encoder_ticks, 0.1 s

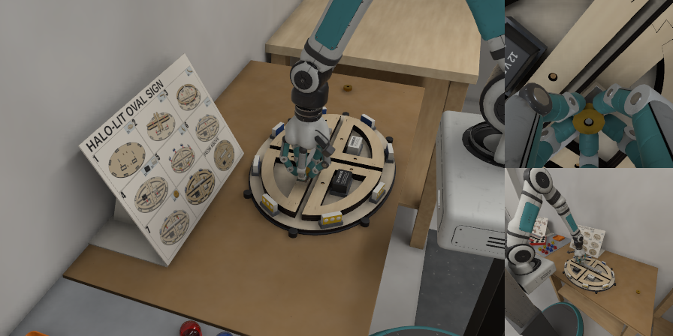R joints 16 27 130 -1 23 2, 434 -107 58, 0 -1 -100, 96 -29 0, 21, tips 0 -19 146, 19 -6 146, 11 15 146, -11 15 146, -18 -5 147. Torso joints 763. Base. Camera 292 849 786, 22 -77 -60, -96 -27 -1
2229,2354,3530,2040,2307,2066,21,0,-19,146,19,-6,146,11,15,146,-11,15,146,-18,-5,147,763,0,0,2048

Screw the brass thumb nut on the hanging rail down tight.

2232,2353,3531,2052,2306,2355,7,0,-12,142,7,-3,140,3,5,140,-4,5,140,-5,-2,140,763,0,0,2048
